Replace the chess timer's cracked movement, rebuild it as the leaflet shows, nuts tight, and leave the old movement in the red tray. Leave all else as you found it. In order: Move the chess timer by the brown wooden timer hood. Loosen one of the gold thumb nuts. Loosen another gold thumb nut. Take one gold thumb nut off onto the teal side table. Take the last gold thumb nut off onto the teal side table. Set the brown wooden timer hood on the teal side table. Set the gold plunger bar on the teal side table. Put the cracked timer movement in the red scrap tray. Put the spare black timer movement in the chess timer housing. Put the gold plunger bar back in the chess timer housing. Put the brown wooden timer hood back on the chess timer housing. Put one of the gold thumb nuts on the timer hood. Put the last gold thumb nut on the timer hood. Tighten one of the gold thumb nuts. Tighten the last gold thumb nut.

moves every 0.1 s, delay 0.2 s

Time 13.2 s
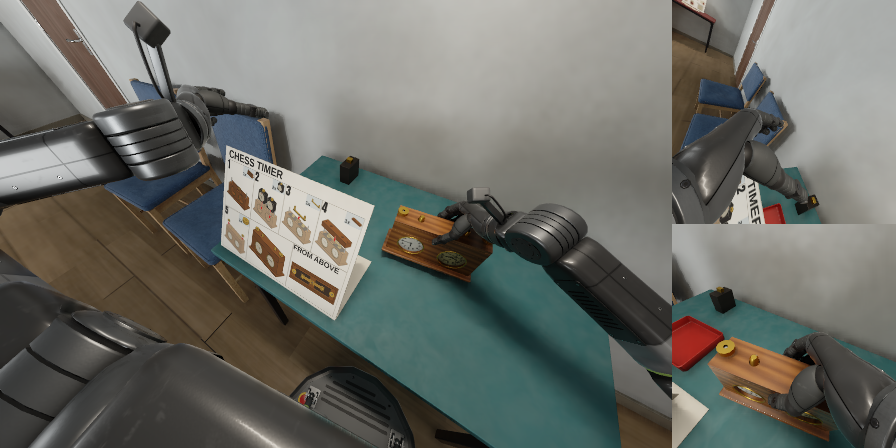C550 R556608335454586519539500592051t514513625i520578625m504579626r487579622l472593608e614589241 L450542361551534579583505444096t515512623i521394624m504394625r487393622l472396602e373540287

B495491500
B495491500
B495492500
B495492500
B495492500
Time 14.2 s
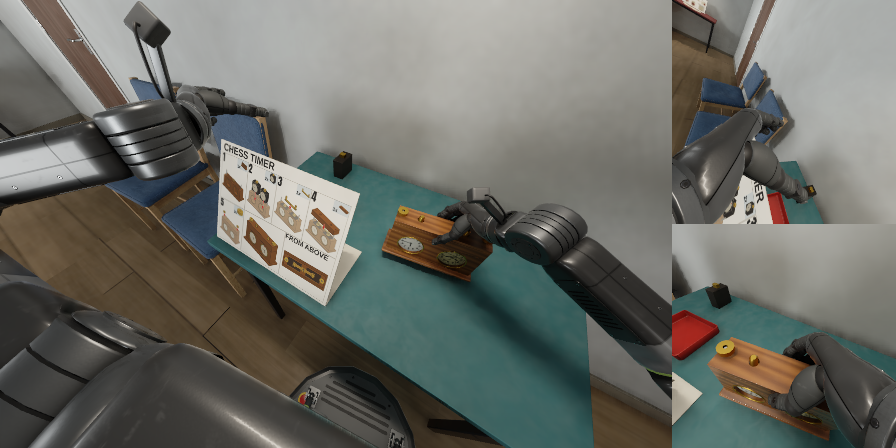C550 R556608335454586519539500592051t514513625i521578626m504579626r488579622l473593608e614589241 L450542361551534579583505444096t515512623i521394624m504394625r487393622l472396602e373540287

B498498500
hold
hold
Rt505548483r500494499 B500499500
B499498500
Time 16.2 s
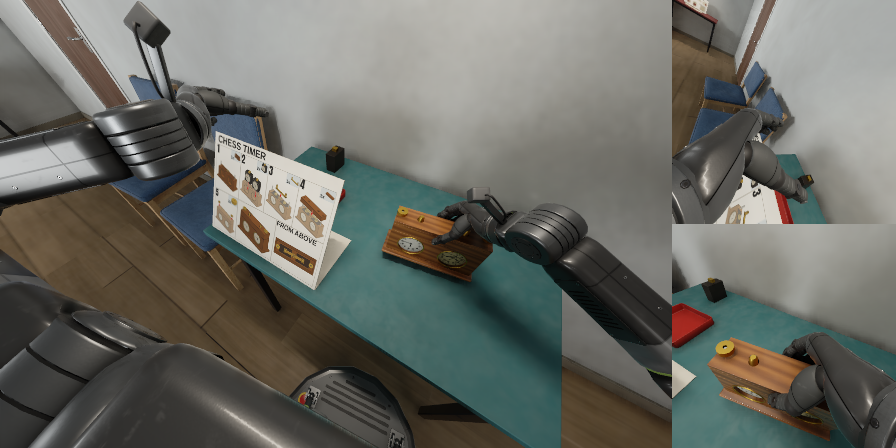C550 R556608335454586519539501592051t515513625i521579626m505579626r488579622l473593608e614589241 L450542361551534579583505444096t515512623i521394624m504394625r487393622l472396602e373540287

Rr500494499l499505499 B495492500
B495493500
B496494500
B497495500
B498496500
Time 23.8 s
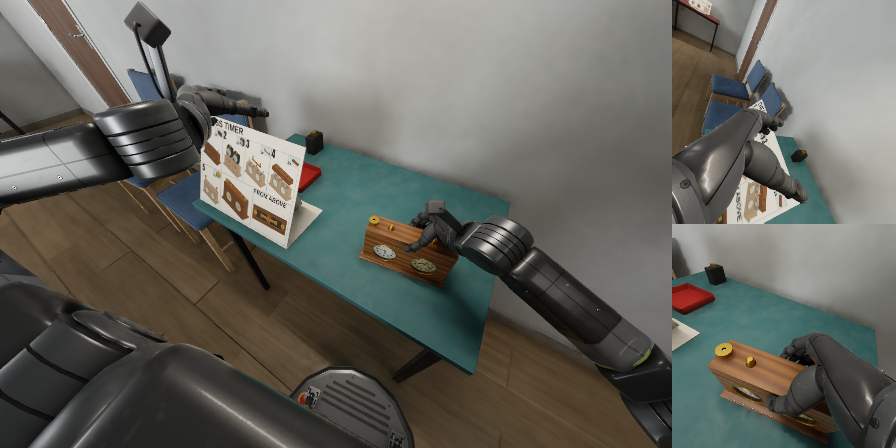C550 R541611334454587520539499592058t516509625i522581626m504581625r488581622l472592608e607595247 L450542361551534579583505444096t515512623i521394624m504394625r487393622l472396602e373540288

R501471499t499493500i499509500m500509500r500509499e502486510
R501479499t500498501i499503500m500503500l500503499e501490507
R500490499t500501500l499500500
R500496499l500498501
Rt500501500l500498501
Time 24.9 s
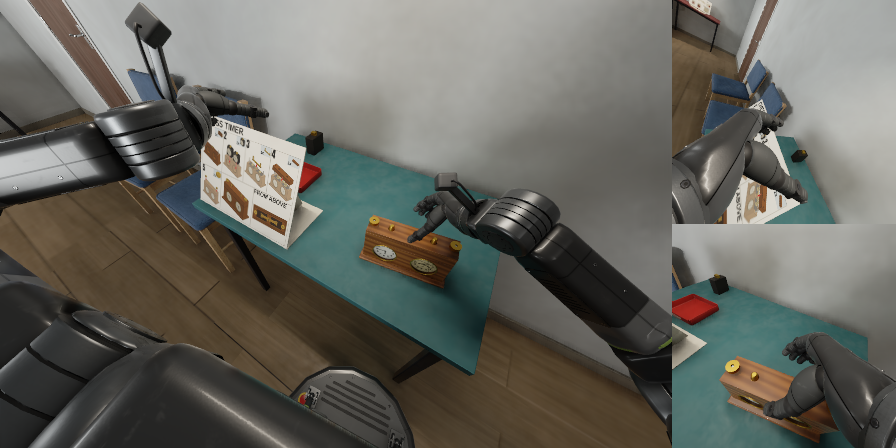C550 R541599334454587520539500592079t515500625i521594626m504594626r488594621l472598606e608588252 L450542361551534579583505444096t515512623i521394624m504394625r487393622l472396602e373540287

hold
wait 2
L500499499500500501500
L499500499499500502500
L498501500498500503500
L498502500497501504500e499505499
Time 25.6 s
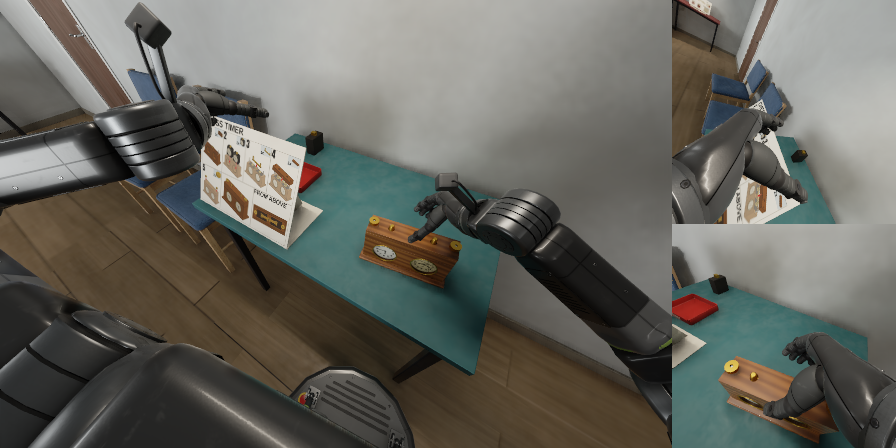C550 R541599334454587519539500592079t515500625i521594626m504594626r488594621l472595607e608588252 L450542361551535579583505444096t515512623i521394624m504394625r487393622l472396602e373540287

L497504500497502505500e498508497
L497505499496502506500e498509498
L498505499495503507500e499511500
L499506499495504508500e499513501
L501507499495505509500e500514502
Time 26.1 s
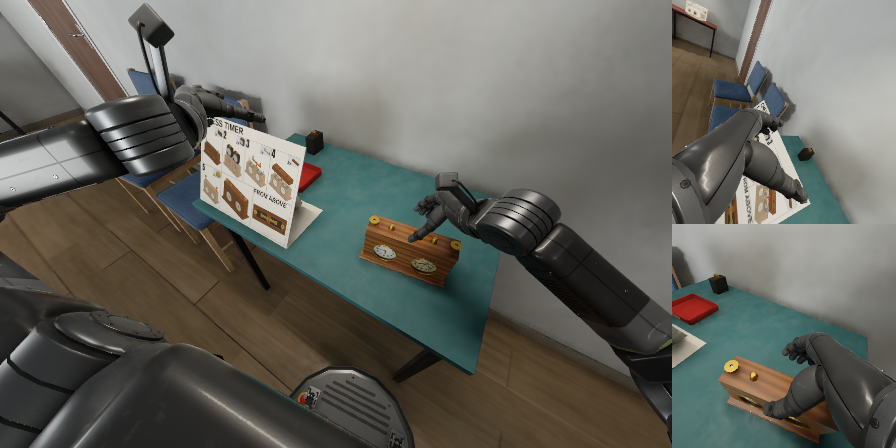C550 R541599334454587520539500592079t515500625i521594626m504594626r488594621l472595607e608588252 L448544361550542576581508442096t515512623i521394624m504394625r487393622l472396602e372543287

L503507499494506510500e500513503
Re499498499 L506508498493508511500e502514506
L509507498494510512500e502514508
L512507497495512512500e505514509
L515505497495513513500e506511512
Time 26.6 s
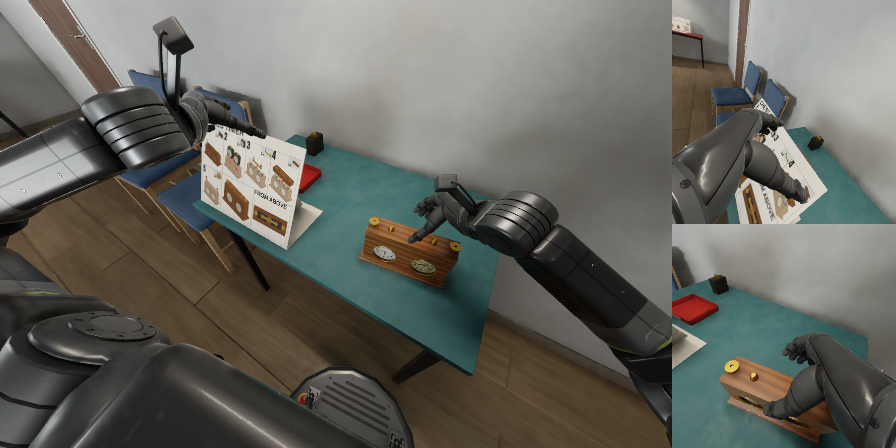C549 R541600334454587519539500592079t515500625i521594626m504594626r488594621l472595607e608589252 L448550361549557566574514434096t515512623i521394624m504394625r487393622l472396602e373551289

L517503496495515513500
L520502494497516514500e508508514
L522502493498518515500e510506515
L523499493499518515500e511501516
L523497492499518516500e511498517
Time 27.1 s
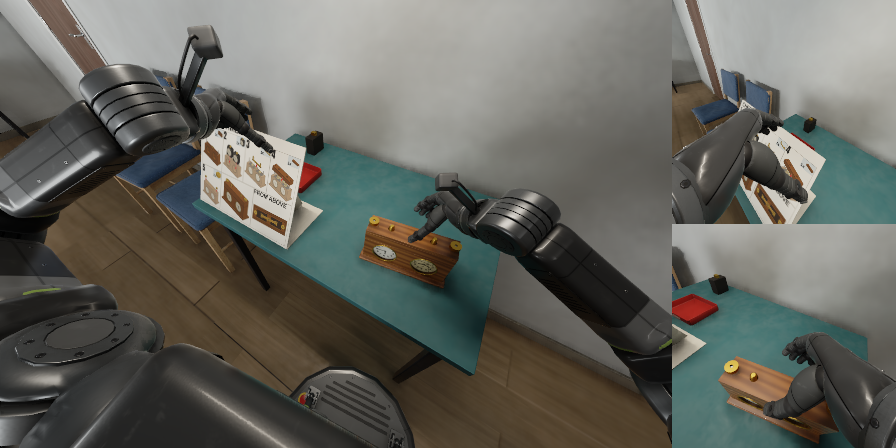C550 R541599334454587520539500592079t515500625i521594626m504594626r488594621l472595607e608588252 L456554358547575547549522416096t515512623i521394624m504394625r487393622l472396602e376556295

L522496491501518516500e511495515
L520495491502518516500e510493513
L519494491502517515500e510492513
L518493490503517515500e512491513
L516493491503515514500e510489511
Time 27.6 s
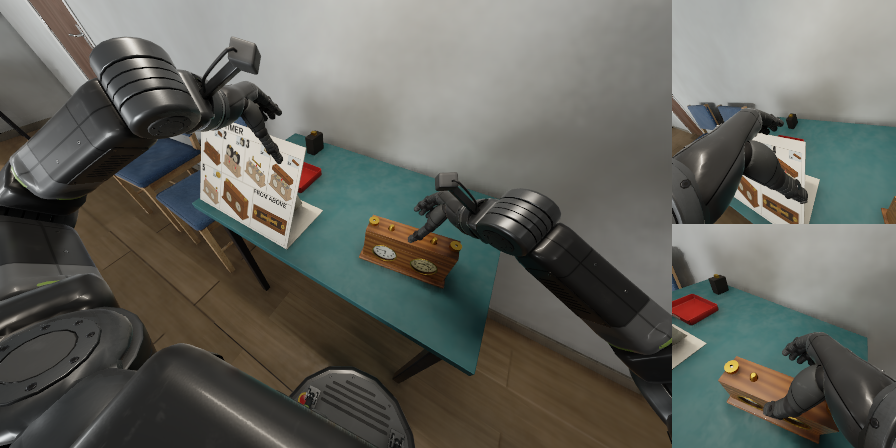C550 R541599334454587520539500592079t515500625i521594626m504594626r488594621l472595607e608588252 L466553354536587533511531406096t515512623i521394624m504394625r487393622l472396602e382555303

L514493492503513513500e509489510
L512493492503512512500e508491509
L510494493503511510500e506492506
L508495494503508508500e504491504
L506496495503506507500e504491503
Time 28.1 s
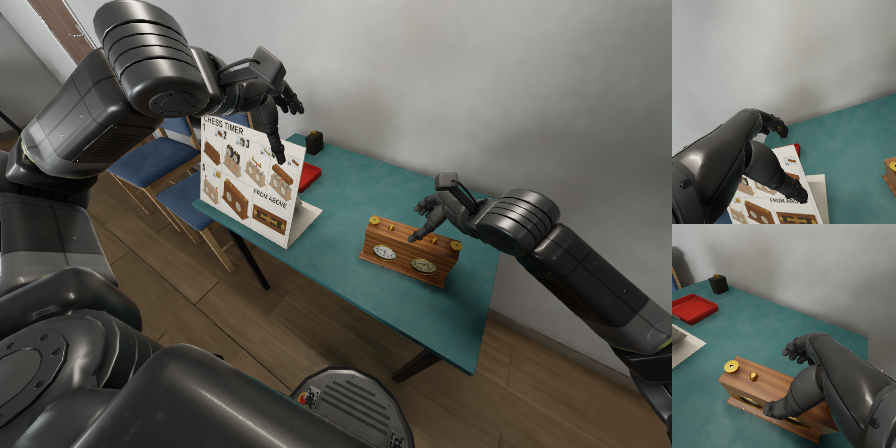C550 R541599334454587519539500592079t515500625i521594626m504594626r488594621l472595607e608588252 L474551349521593530477534409096t515512623i521394624m504394625r487393622l472396602e388550309

L504496496502504505500
L502497497501503503500
L501498498
hold
hold
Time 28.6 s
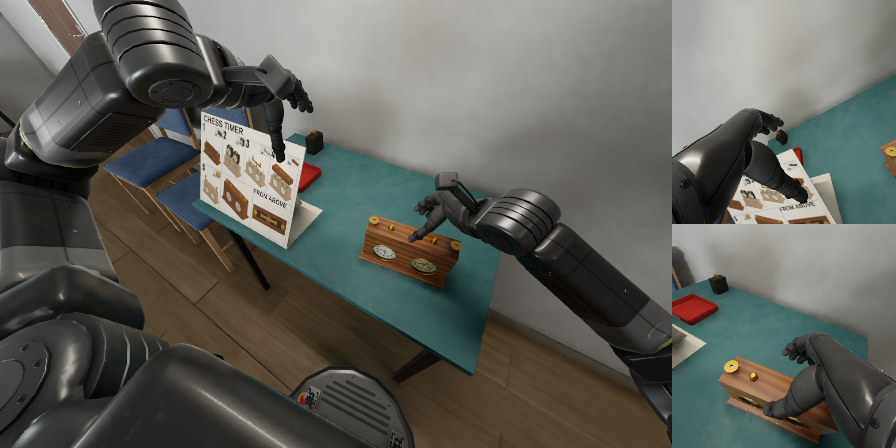C550 R541599334454587519539500592079t515500625i521594626m504594626r488594621l472595607e608588252 L476549348513594531464534413096t515512623i521394624m504394625r487393622l472396602e389547311

hold
hold
hold
L501498497
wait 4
Li501500500r500507501l500501500
Li502500500m501500500r500533498l502518507
Lm502500500r502561474l505549500
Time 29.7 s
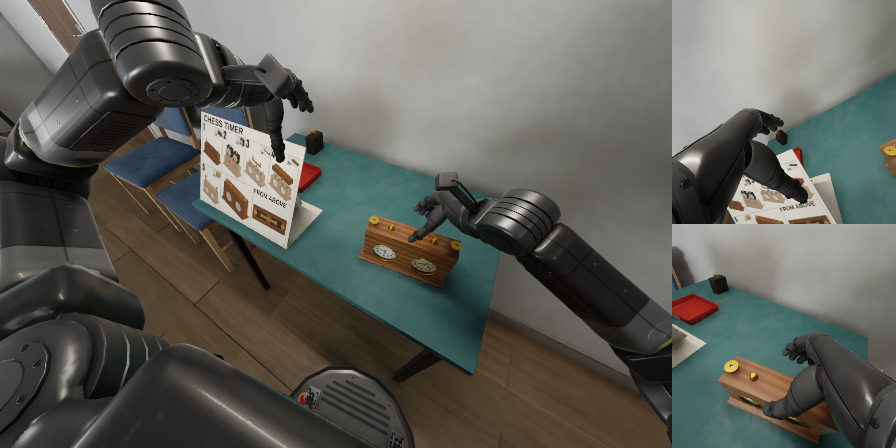C550 R541599334454587519539500592079t515500625i521594626m504594626r488594621l472595607e608588252 L476549347513594531463534413096t515512623i521394624m504394625r487393622l472396602e390547311

Li502500500r502554453l507562474
Lr504528453l505542454
Lr502506474l502513462
Lr500501492l501500483
Lr500500495l501500494
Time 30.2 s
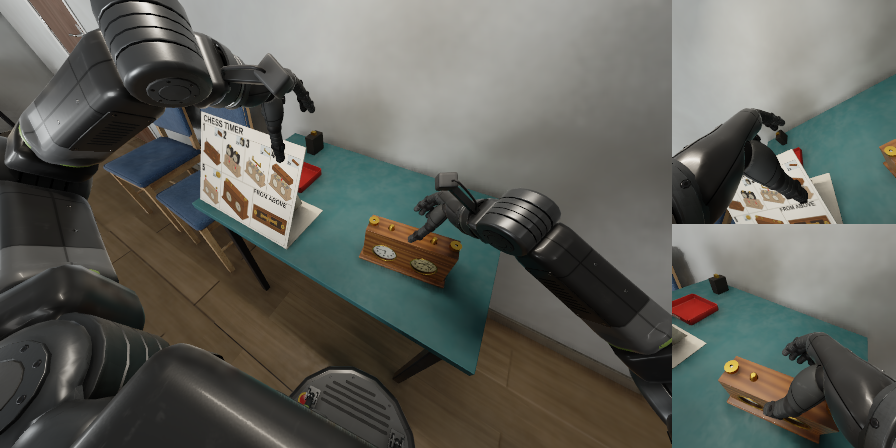C550 R541599334454587519539500592079t515500625i521594626m504594626r488594621l472595607e608588252 L476549347513594531464534413096t515512623i524395624m506394625r490460574l478462571e390547311

Ll501500496
Rt500498500i501503500m500501500r500494500l500499500 Ll500500498
Rt500493500i502507500m501505500r500476494l502483504
Rt500490499i502510499m502510500r502450470l505458495 Lr500500499
Rt500491498i502508498m502511499r502455454l507446469
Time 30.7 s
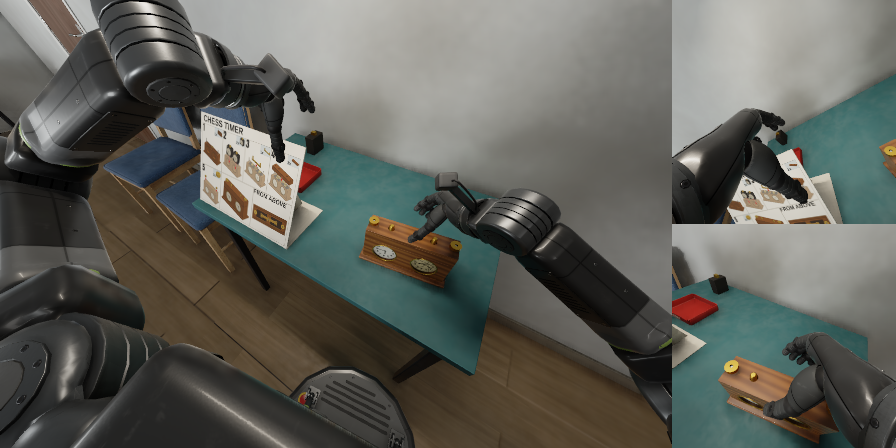C550 R541599334454587519539500592082t515498625i521596626m504594626r488590621l473593608e608588252 L476549347513594531463534413096t515512623i524395624m506394625r490460567l479461560e390547311

Rm501507500r502476459l504465452
Rr501495475l502489463
Rm500501500l499502484
Rr500500495l501500496
Rr500500498l501500498
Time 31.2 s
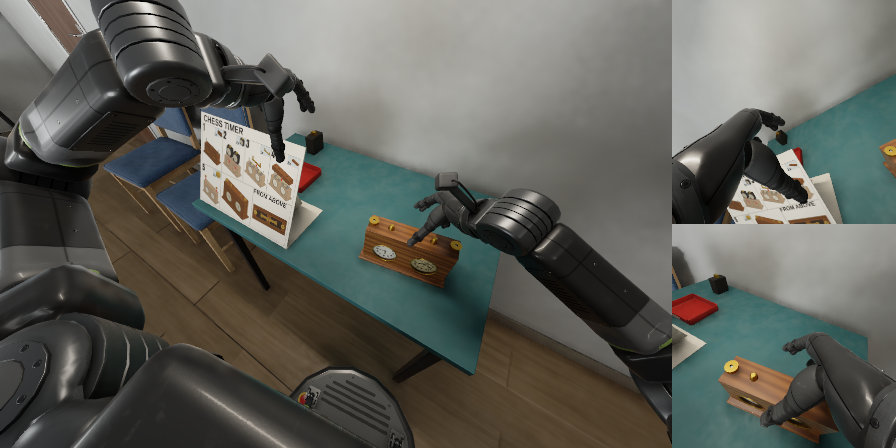C550 R541599334454587519539500592096t515488623i523603625m506606626r490540569l479538564e608588252 L476549347513594531463534413096t515512623i524395624m506394625r490460566l479461560e390547311

Rl501500498
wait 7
R501497498500501500500t500511502i500496500m500494500 L503501498500502500500t500495501i500509501m500506500
R502494498500502499500t500517502i500490500m500489500 L505503498500506501500t500489501i500514501m500511500
R503490497499504499500t500516501m500488500 L508506498500510502500t500489501i500513500m500512500
R505488496498506498500t500511500i500495498m500488500 L511509499500514503500t500487500i500511500m500512500
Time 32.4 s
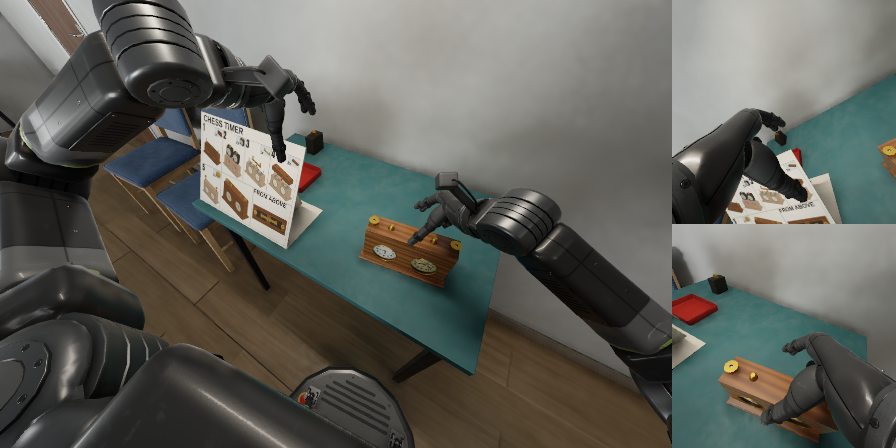C550 R541599334455587520539500592092t515494624i523599627m506603625r490540566l479538560e608588252 L477549347514594531462534414095t515509624i524401625m506397625r490460566l479461560e389547311

R507485495497508498500t500511500i501493499m500488500 L513511499499516503500t500488500i500512500m500512500
R509484495496509497500t500513500i500489500m500488500 L513512498499517503500t500488500i500513500m500512500
R508487495495510497500t500512500i500487500m500488500 L514512497500518504500t500488500i500512500m500512500
R507491495495511497500t500503500i500488500m500488500 L514512498500518504500t500489500i500505500m500512500
R506494496495511497500t500502500i500495500m500495500 L514512498499518503500t500492500i500504500m500505500
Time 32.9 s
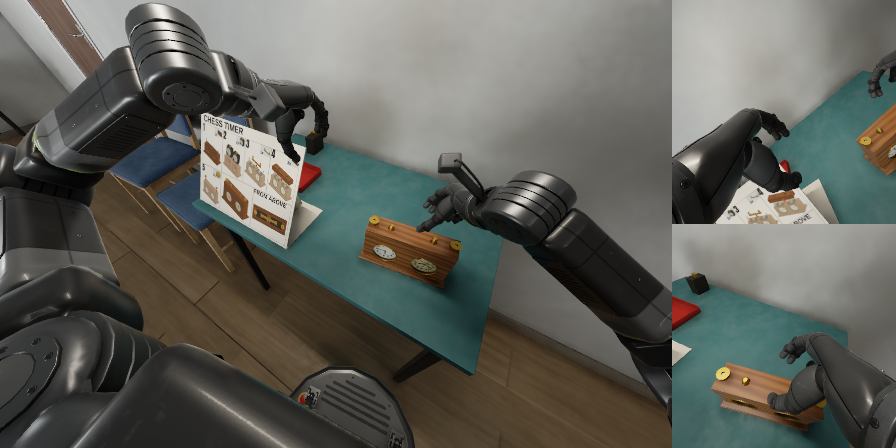C550 R544592332461590521551502586053t515515625i524583625m506583625r490540566l479538560e607584256 L482555347516595526438530427055t515489624i524422625m506417625r490460566l479461560e388549310

R505496496495510496500t500502500i500495500m500496500 L514513498499518503500t500498500m500504500
R505498496496510496500t501511498i500495499m500496499r500501499l500501498e495490511 L514512498499518504500t500502500i500501500m500501500
R506498495496511496500t500501500i500498500m500498500r500501500l500501499e498486509 L514512498499518504500t500492498i499505499m500506498r500499499l500499499
R507498495496511497500t500509498i500495499m500495499r500500499l500500499e501481508 L515512497500518503500t500498500i499500500m500501500r500499500
R507498495495510497500t499496501i500501501m500501501r500500501e502478508 L515513497500518503500t500493499i500503499m500503499r500500499l500500499
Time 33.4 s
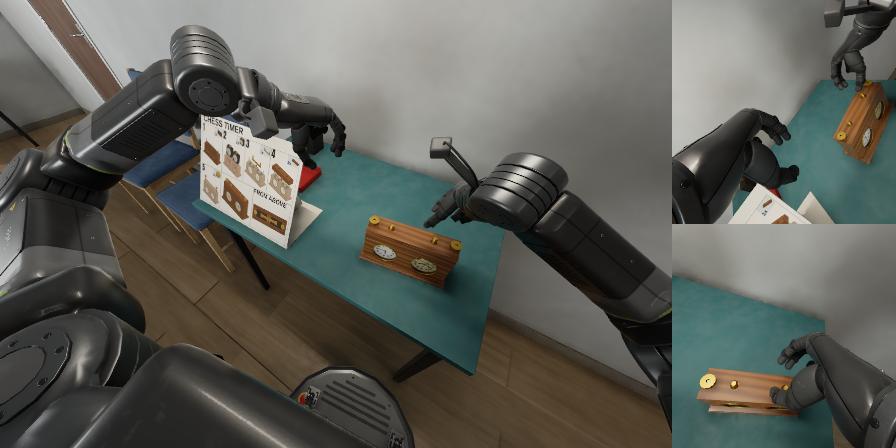C550 R548590330470593520567505574033t516524624i524572625m506572625r490540566l479539559e604580262 L490562346516597519416524451040t515482624i524427625m506427625r490460566l479461560e390552312

R508499495495510497500e501479507 L514512497499517504500t500502501i501498501m501498501r500500501l500500501
R508498495496511497500t500495501l500500501e500479507 L514512498499517504500
R507499495496511497500i500501500e499479507 L514513498499518504500m500498501
R507499495495510497500e498480507 L514513498499518503500i500499500
R507498495495510497500e497480507 L515511497500518503500
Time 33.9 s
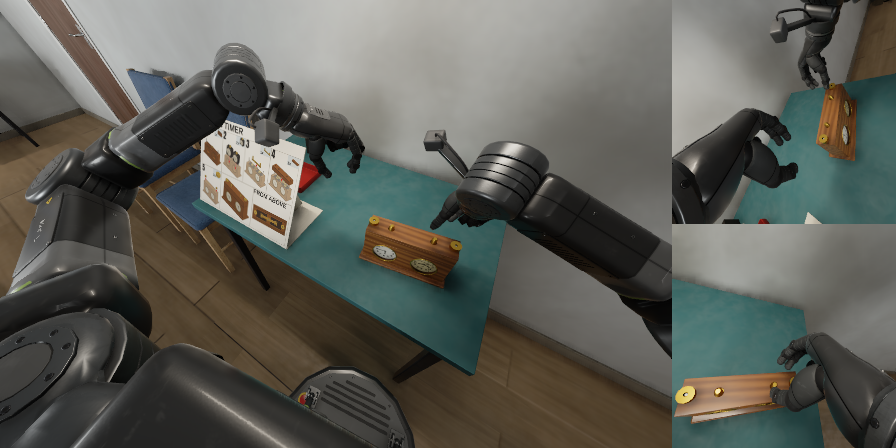C550 R551590328479596518581507559037t515521625i524573626m506573626r490540566l479539560e605569266 L497570345515598512403517481036t515478624i524428626m507428625r490460566l478461560e396555317

R507499495496510497500e497482506 L514512497500518504500
R507499495496510496500e497479506 L514512498500518504500
R507499496495510496500e497474506 L515512498499517504500
R507498496495511497500e496472505 L515512498499517504500e524503512
R507498496496511497500e496473504 L514512498499518504500e524502511
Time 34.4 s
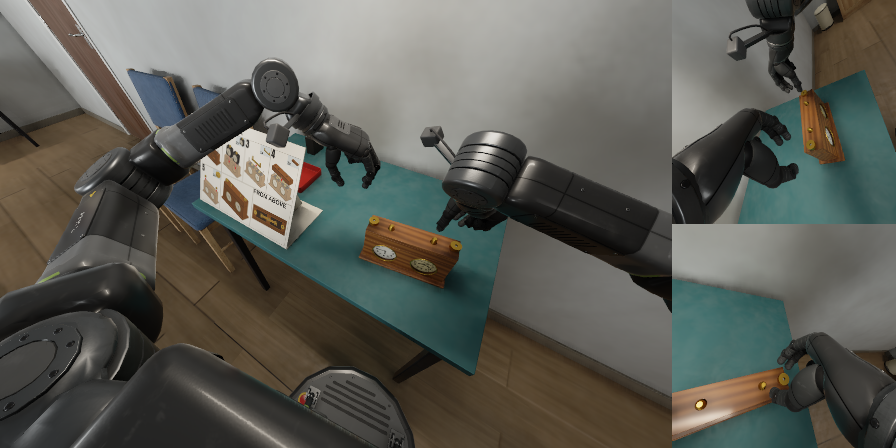C550 R555590326488599513591505542037t515521625i524573626m506573626r490541567l478539560e604559269 L504577345512599506401511514037t515479625i524427626m506427625r490459566l478461560e406559323

R507498496496511497500e496475503 L514512497500518503500
R506499495495510497500e492477505 L514513497500518504500
R507498495495510497500e494479503 L514512498499518504500
R508499495496510497500e493480503 L515512498499517504500
R506499496497509498500e493484503 L514512497500517504500
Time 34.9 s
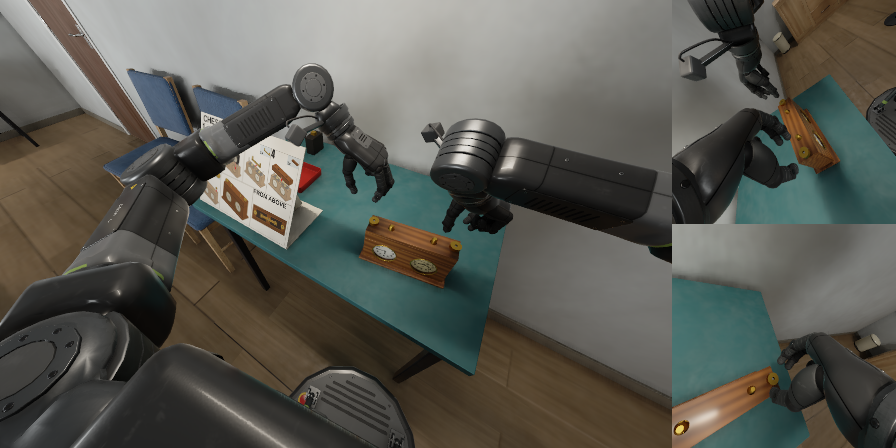C550 R559590324496600506597503523037t515521625i524573626m506573626r490541567l478539560e601545271 L511584344506600502411504545037t515479625i524427626m506427625r490459566l478461560e419561329

R504499497497506498500e495489502 L513510497500515503500
R503499497498504498500e495491502 L510508498500512502500
R503499497498503499500 L506505498500508502500
R501498498499502500500e499496500 L502502498
Re499496500
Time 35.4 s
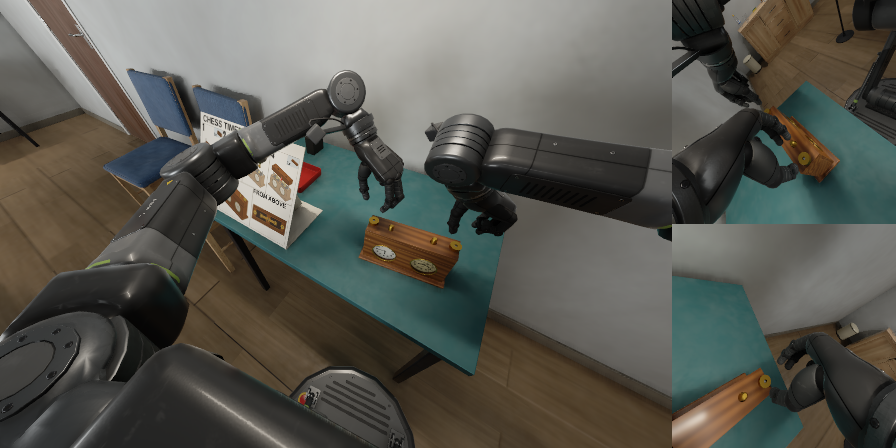C550 R561590323500600501599500511037t515521625i524573626m506573626r490541567l478539560e598538272 L517590343501600500426501567037t515479625i524427626m506427625r490459566l478461560e433562332

L500499499
hold
hold
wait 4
R500505499t500501500i500498500m500499500e498498501 L500505499t500499500i500502500m500501500
R500513499e498494500 L500513500
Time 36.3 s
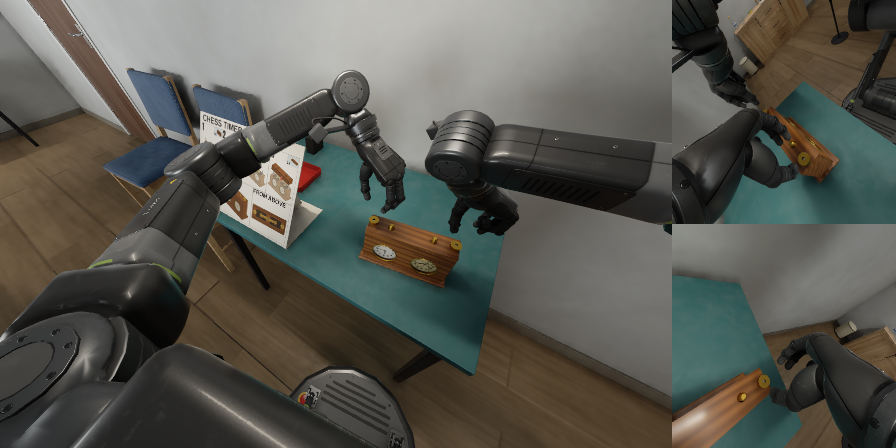C550 R562590323500600500600500509037t515521625i524573626m506573626r490541567l478539560e598536272 L517590343500600500427500568037t515479625i524427626m506427625r490459566l478461560e435562332

R500523500e495493502 L500524501
R500529500e494495503 L499529501
R501529500e493496504 L499529500
R501522500e494499504 L500522499
R500515499 L500515498
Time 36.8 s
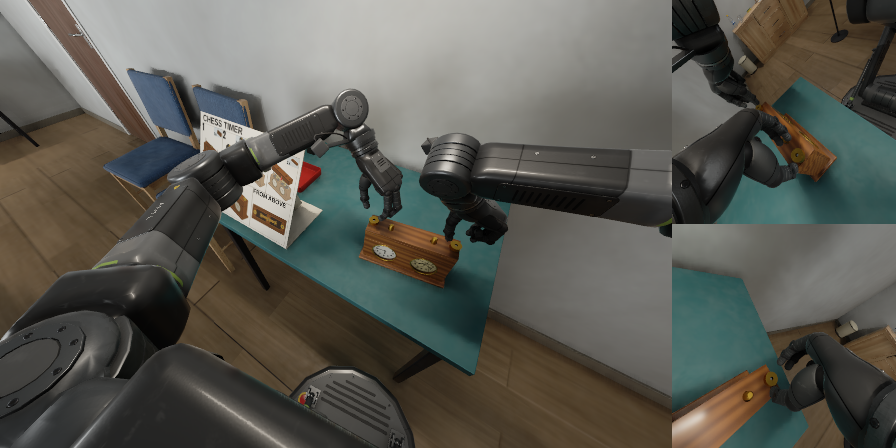C550 R562599323500600500600500510035t515522625i524571626m506572626r490541567l478539560e596534273 L517599344500600500427500568035t515478625i524429626m506428625r490459566l478461560e434567331

R500508498 L501507499
L501502499
hold
R501501499
hold
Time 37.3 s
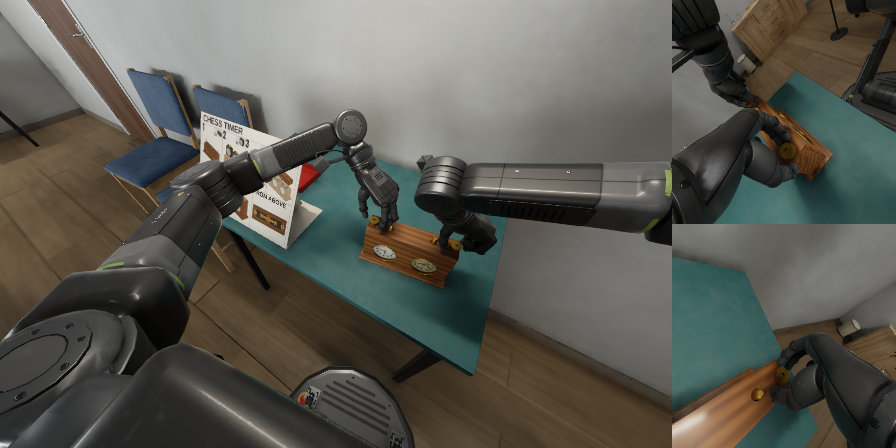C550 R562606323500600500600500509034t516522625i524571626m506572626r490541567l478539560e595534274 L517607344500600500427500568034t515478625i524429626m506429625r490459566l478461560e434570331

Rt499503500i500496500m500496500 L500500499t500497500i500503500m500503500
R501499499t499508500i500494500m500491500 L500498499t500491500i500506500m500508500
R500497499500499499500t500505499i500497499m500498499r500500499 L500497499500499500500t500489500
R500497499500498500500t500506498i500496498m500499498r500500498l501500498 L500497500500498500500t500495500i500506500m500505500
R499498498500498500500t501508498i499493498m500496498r500500497 L500497499500498500500i500506500m500501500
R500498498500498500500r500500497l500500497 Lt500491497i499506498m500506498r500500499l501500499
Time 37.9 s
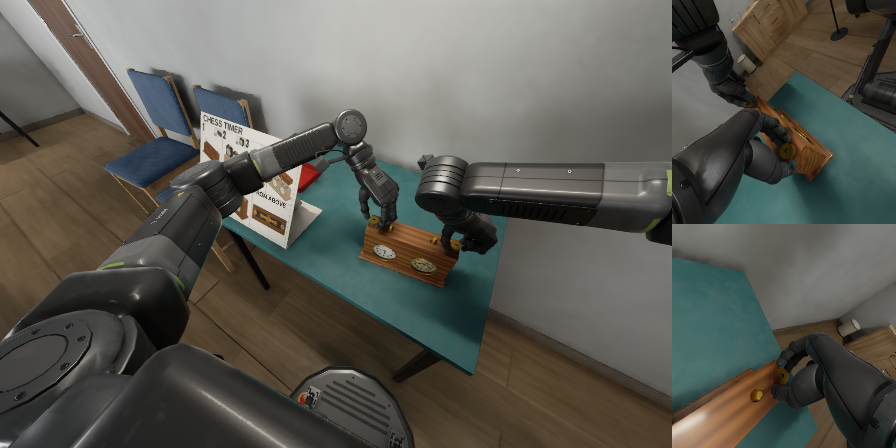C550 R562606323500600500600500510025t515527624i524568626m506566626r490541566l478539560e594534274 L517606344500600500426500567021t515471625i524434626m506435626r490459566l478461560e433570330

Rt500507499r500500497 L500498499501498500500t502480493i498510496m500511495r500500497l501500497
R500499499500498500500t500508498i500495499m500495499l500501498 Lt502479492i498510496
R500499499501498500500t500510498r500501498l501501498 L500498499500498500500t502482494r500500497l501500497
R500499498501497500500t500510497i499495499m500494498r500501498l501501498 L500498499500497500500r500500497l500500498
R500499498500495500500t500512497i499494499m500493498r500501497l500501498 L500498499500495500500t502482494r500500497l500500498
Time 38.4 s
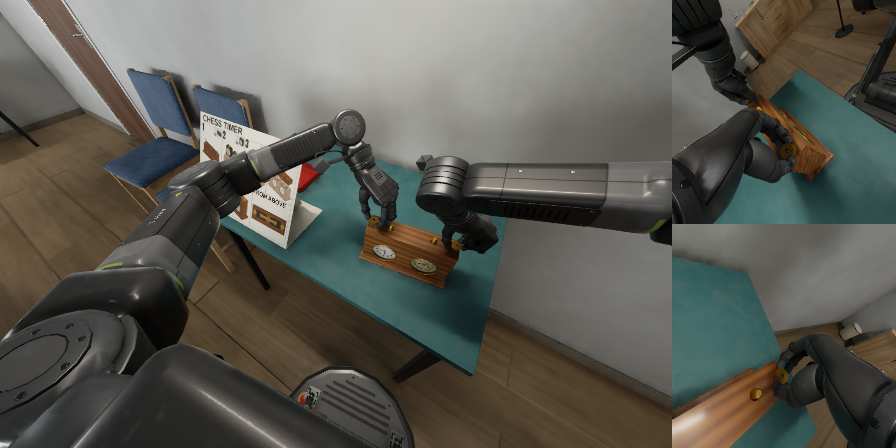C550 R562606323500600500599500513019t516531624i523564625m506565625r490540562l478539556e595534273 L517606344500600500424500565017t515468624i524436625m506437625r490460564l479460558e432570330

R500499499500491500500t500513496i499493499 L500498499500491500500t502481493r500500497l500500498
R500499499500486500500t500514496i499492498m500492497r500501498l500501498 L500498499500486500500t502480493i498511497m499510496r500500497l500499498
R500499499500480500500t500516495i499492498m500491497r500501498 L500498499500480500500l500499498
R500499499500474500500 L500498499500474500500t502479492i497512496r500499497l500499498
R500499499500465500500t500518494i499491497m500490496r499501498l500500499e521494480 L500498499500465500500m500511495l500499498e488500497
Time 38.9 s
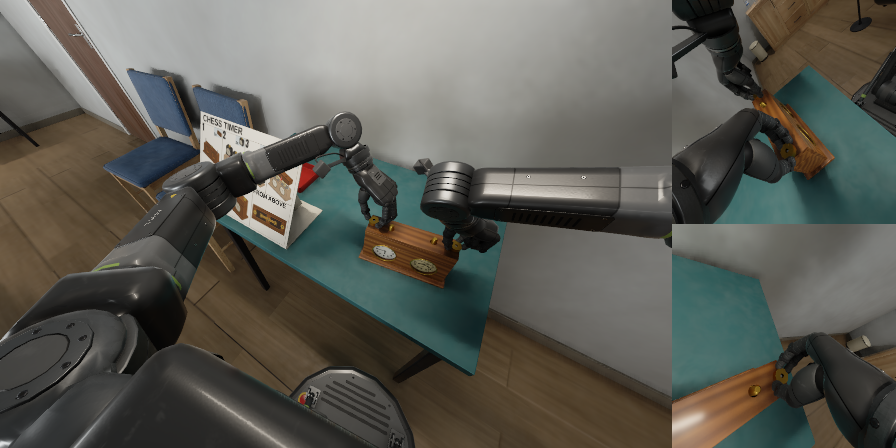C550 R562606323500600500596500527018t516531624i524563625m506565625r490542559l478541553e597533272 L517606344500600500416500554017t515468624i525436625m506437625r490460560l479460554e429570329

R500499499500457500500 L500498499500457500500t502478492l500499498e475493494
R500500499500453501500 L500498499501453499500r499499499e480493495
R501499499500453501500 L500498499501453499500t503475490i498513495m499512495
R501499499501453500500t502520493i498493498m499489496l500500499e527503465 L501498499500452500500t503474490i498514495r499498499
R500500499501451500500t502523492i498491498m499488496 L501498500499450500500e512506503
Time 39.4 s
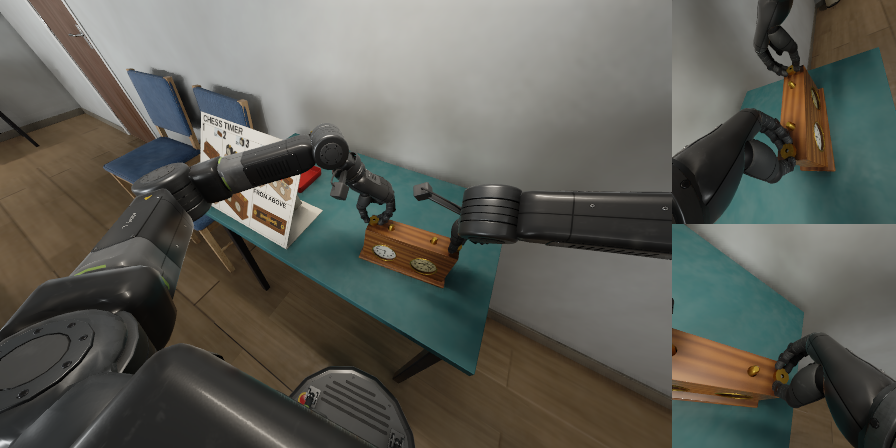C550 R562606323500600500559500581017t515531624i524561625m506565625r489543557l478541552e609531260 L517606344500600500400500491017t515468624i524436625m506437625r490459557l478458551e418569327

R500500499500453501500t502525490i498490497m499487495e514495474 L501498500500453499500
R501500499500460501500t502526490 L500498499501459500500
R501499500500467501500i498490496e502492491 L500498500501466500500
R500500500500470500500 L500498500500469500500
R500500501500470500500e504511498 L500498500499470501500
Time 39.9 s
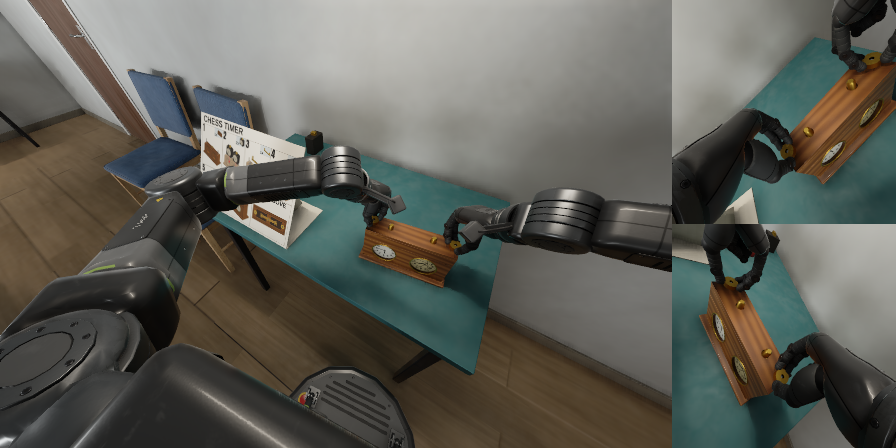C550 R562606323500600500480500598016t516532624i524561625m505564625r489543556l478541551e618530246 L517606344500600500439500420016t515468624i524437625m505438625r490457556l478458551e424571328

R500500501500470500500e509531497 L500498500500469501500
R499500500500470501500e509540500 L500499499500469501500e530500504
R499500500500469501500t500527489e505543504 L499499499500469501500e528489504
R499500500500462500500e498547512 L499499499499463500500e532475506
R498500500499455500500 L499499499499455500500e538456508
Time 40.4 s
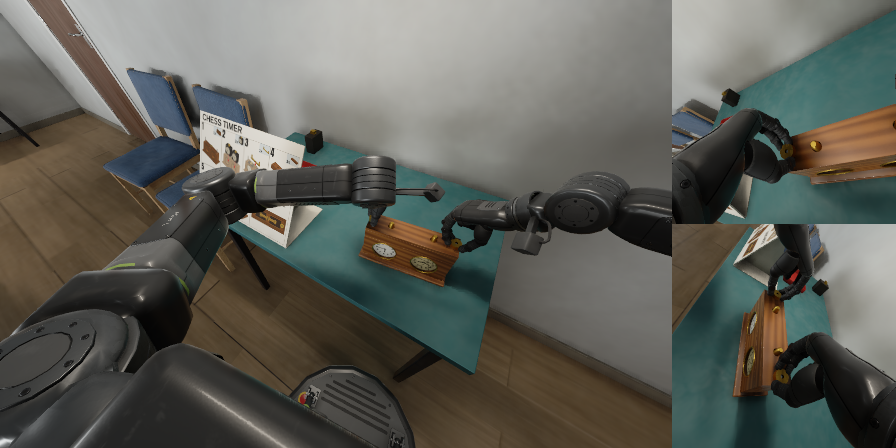C550 R562605323500600500432500574016t517531624i523561625m505563625r489543556l478541551e621538244 L517605344500600500491500400016t515468624i524437625m505438625r490457556l478458551e438573331

R498500500499456501500t498526490 L499499500500457501500e536449506
R498499500499465501500 L499498501500466501500e527458502
R497499500499478501500 L498498500500478500500e518475499
R496499500499490500500e494506508 L498498500500490500500
hold
